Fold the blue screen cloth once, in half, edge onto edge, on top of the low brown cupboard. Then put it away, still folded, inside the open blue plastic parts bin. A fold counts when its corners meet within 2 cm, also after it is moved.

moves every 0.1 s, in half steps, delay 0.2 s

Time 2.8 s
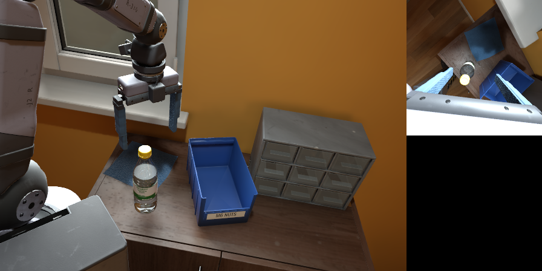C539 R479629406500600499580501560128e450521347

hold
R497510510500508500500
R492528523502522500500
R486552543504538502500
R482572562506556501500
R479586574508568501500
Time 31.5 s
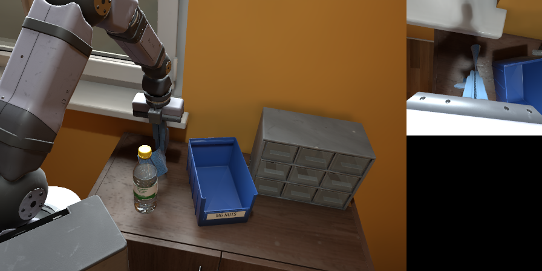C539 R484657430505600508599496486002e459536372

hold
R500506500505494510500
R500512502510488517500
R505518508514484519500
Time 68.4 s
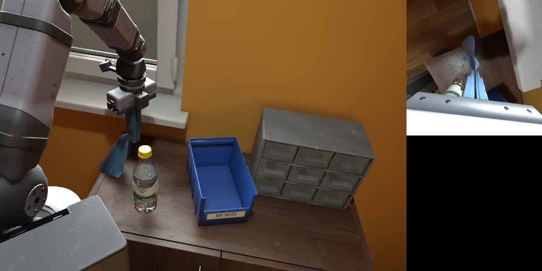C539 R466650428500600500561500579002e452532370

hold
hold
hold
hold
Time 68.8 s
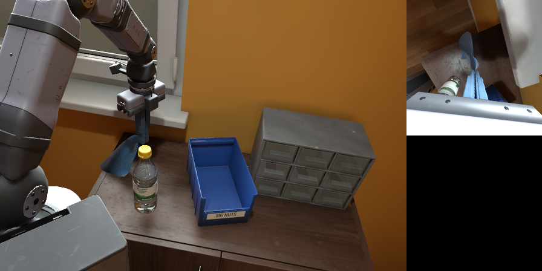C539 R471651428500600500562500579002e454533371

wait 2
R508518503
R517536507
R521546510
R523548512
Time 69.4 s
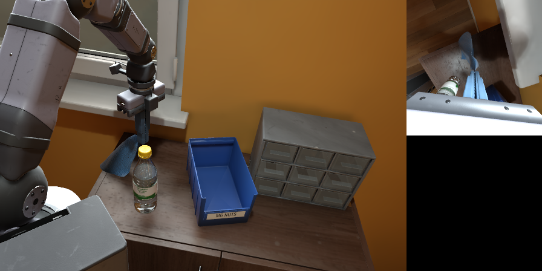C539 R471653429500600500562500579002e455534372

R527548512
R529548511
R531546513
R531544513
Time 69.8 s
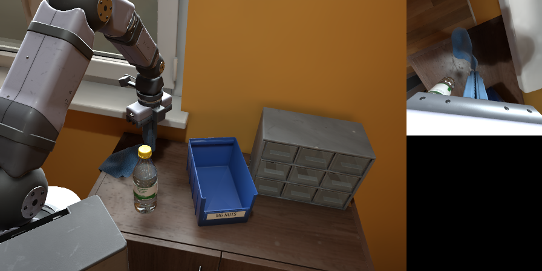C539 R476663431500600499562501579002e459541378

R529540511
R527538510
R525536510
R523534508
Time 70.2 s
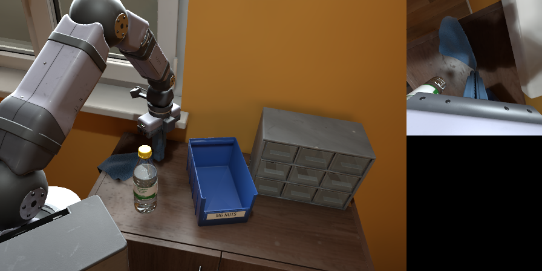C539 R483673434500600500562501579002e463549383

R523530508
R521524506
R510514503
R502504502
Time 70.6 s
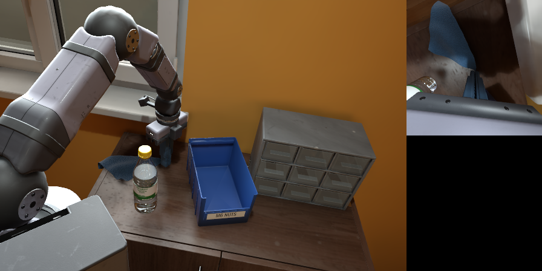C539 R488680436500600500562500579002e467556386

hold
hold
R500500500
R500500500500500500540
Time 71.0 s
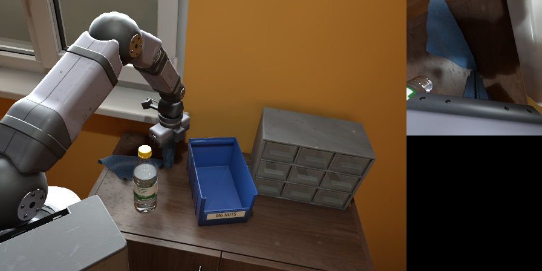C539 R490682437500600500562500579002e468558387

R500500500500500500540
R500500500500500500540
R500500500500500500522
hold
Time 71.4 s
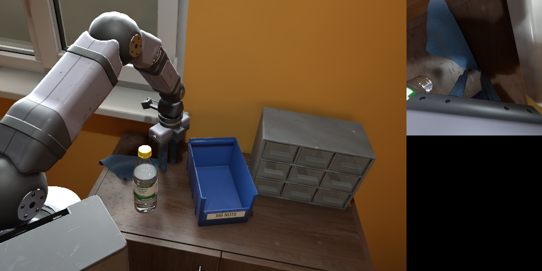C539 R490682437500600500561500579047e468558387

hold
R500498500
R500486500
R500470498
R498460496500496500500
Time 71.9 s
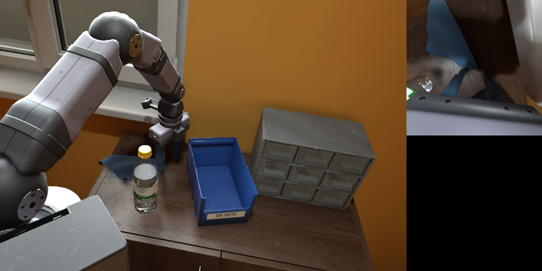C539 R490681437500600500561500579060e468558387

R491456493500492500500
R479446490500486500500
R467442485500480500500
R450458480500474500500
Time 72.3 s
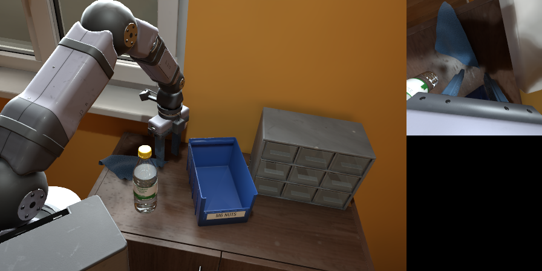C539 R489674436500600500559500581060e466552384

R436480478498470500500
R428494476498468500500
R425498475500468500500
R427500472500470500500
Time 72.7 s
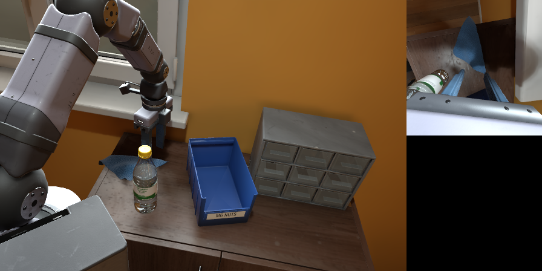C539 R479665432500600500543500590060e460542379

R432500476498472502500
R448500483498478502500
R465500489500486500500
R481500494500492500500
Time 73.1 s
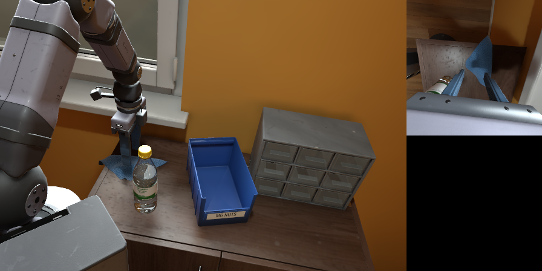C539 R462665425500600500519500598060e452537376

hold
hold
hold
hold
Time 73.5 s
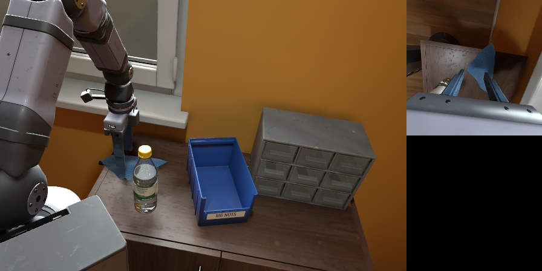C539 R458665424500600500514500599060e449536375

R500500500500518500475
R500500498500536500500
R502502496500554500500
R501502494500566502500
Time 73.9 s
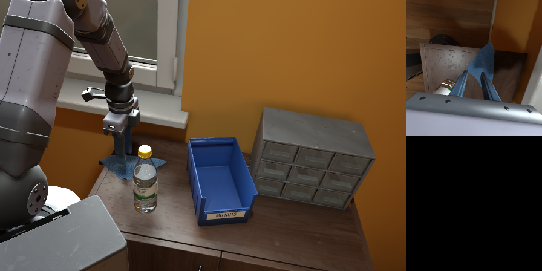C539 R458665424500600500523500597035e450536375

R499502494500574502500
R499502494500576500500
R499502494500574500500
R499502494500574500500
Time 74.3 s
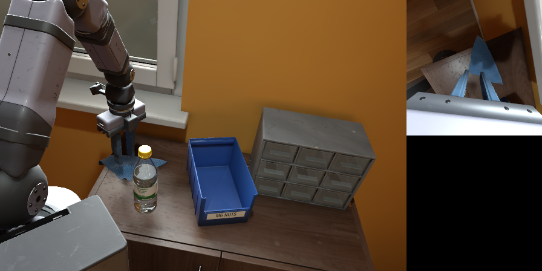C539 R458665423500600500567500574035e450536375

R499502494500576500500
R499502494500576500500
R499502494500574500500
R501502494500574500500
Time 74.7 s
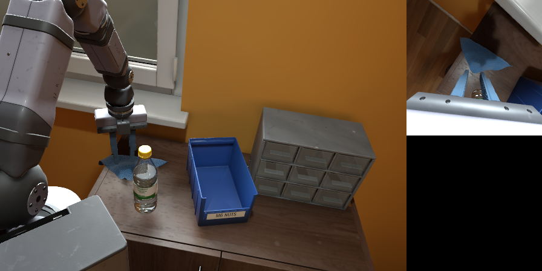C539 R458666421500600500597500526035e450535375

R501506494500576500500
R499512494500576502500
R500516496500576502500
R500516498500576500500
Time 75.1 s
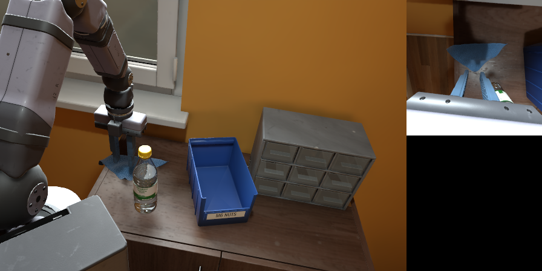C539 R458667420500600500595500470035e450535374

R500514496500574500500
R500514496500574500500
R500514496500576500500
R500514496500576500500
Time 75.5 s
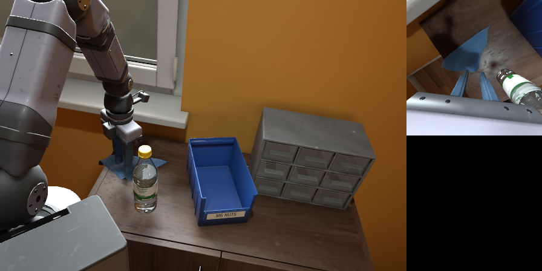C539 R458670419500600500564500423035e450537376

R500514496500574502500
R500516496500570502500
R500518498500558500500
R500520498500542500500
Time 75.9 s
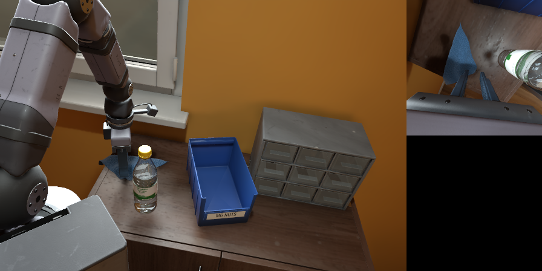C539 R458673418500600500513500401035e451538377

R500524498500522500500
R500528500500508500500
R500528500
R500526500
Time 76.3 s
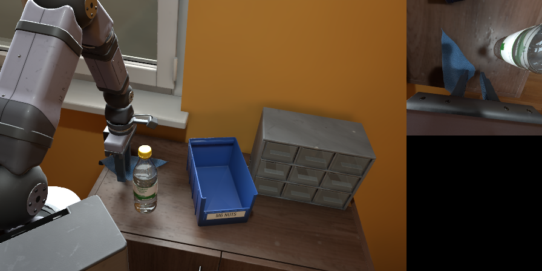C539 R458678418500600499487499401035e451541380

R500516500
hold
hold
hold
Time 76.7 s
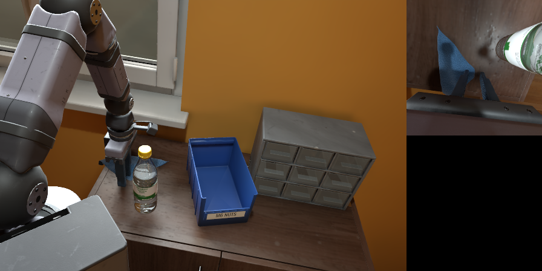C539 R458682418500600499486499401035e452544383

R500500500500500500465
hold
hold
hold
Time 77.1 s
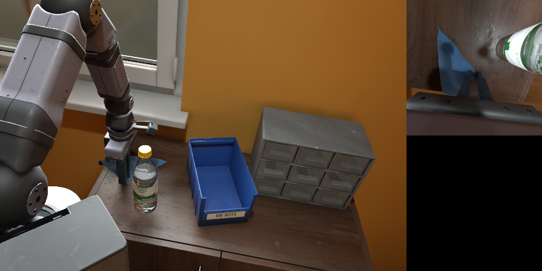C539 R458682418500600500487500401003e452544383

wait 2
R498482504500496500500
R499462510500490500500
R499450514500486500500
R501448516500484500500
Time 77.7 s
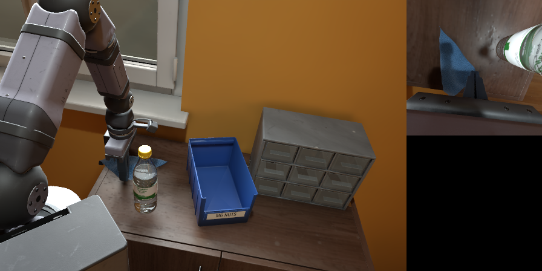C539 R458680419500600500489500401001e452543382

R499448516502482500500
R499446516504478502500
R498436520510466503500
R498426524516456505500
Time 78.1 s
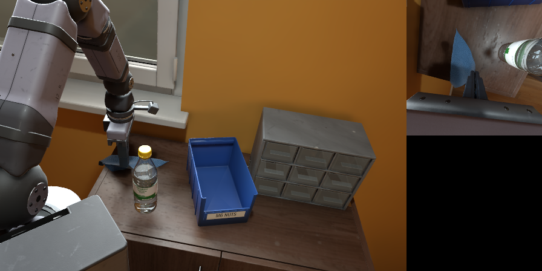C539 R458670422500600500500500400001e450538377

R494420525521448506500
R494418525523444508500
R494422525525444512500
R492428521528446518500
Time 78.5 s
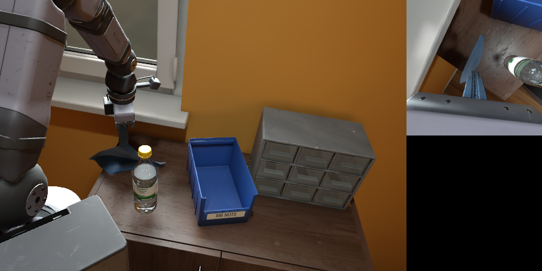C539 R457652427493599513535514407001e450530367

R491440515529454528500
R493454509530464537500
R493458507532466543500
R491454507535464549500
